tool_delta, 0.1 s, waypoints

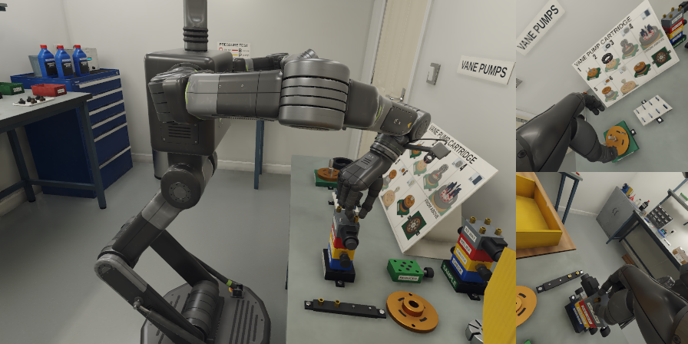R 231 357 574, 0 100 0, -91 0 -42, 7, tips 15 31 124, 15 62 125, 7 43 74, -10 40 66, -21 39 60. L 265 283 1035, 0 100 0, -99 0 11, 72, tips 15 -3 125, 23 -90 126, 6 -91 126, -10 -40 66, -22 -39 59. Base. Camera 530, 2 41 91, 100 -4 0

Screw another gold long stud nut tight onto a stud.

R499500501500500500496t500505500i500496500m500500500r500500499l500500500 L500500500500501501501t500501500i500500500m500500500r500500499l500500500 B500500500
